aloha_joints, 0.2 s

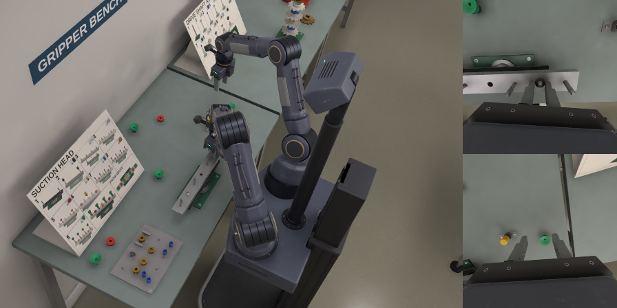R joints 4 29 -25 83 -8 62 -13, 480 -423 132, 0 -1 -100, -16 -99 1, 51. L joints -48 46 0 99 -18 51 54, 344 -102 96, 0 0 -100, -12 -99 0, 21. Torso joints 540. Base. Camera -67 1016 1571, 19 -60 -77, -90 -43 12
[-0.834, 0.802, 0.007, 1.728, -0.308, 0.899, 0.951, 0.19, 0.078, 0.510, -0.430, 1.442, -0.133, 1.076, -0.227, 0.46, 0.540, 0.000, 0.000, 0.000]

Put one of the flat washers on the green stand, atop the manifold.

[-0.830, 0.801, 0.009, 1.727, -0.306, 0.898, 0.946, 0.32, 0.078, 0.510, -0.430, 1.442, -0.133, 1.076, -0.227, 0.46, 0.540, 0.000, 0.000, 0.000]
